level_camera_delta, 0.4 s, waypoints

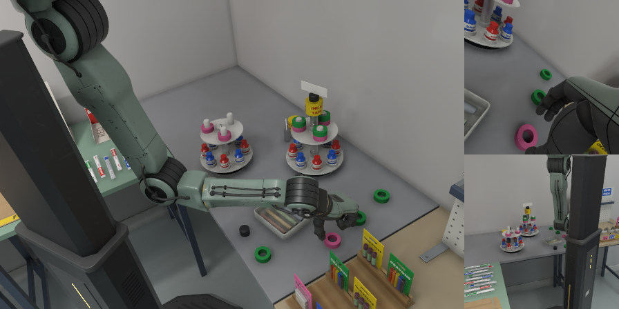R 160 825 670, -1 100 1, 83 0 55, 57, tips 19 18 149, 31 94 150, 8 94 150, -13 49 79. Base. Camera 893, -9 62 78, 99 14 0

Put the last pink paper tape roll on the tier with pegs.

R503546501499500499500t500500500i500501500m500500500r500500499 B500500500
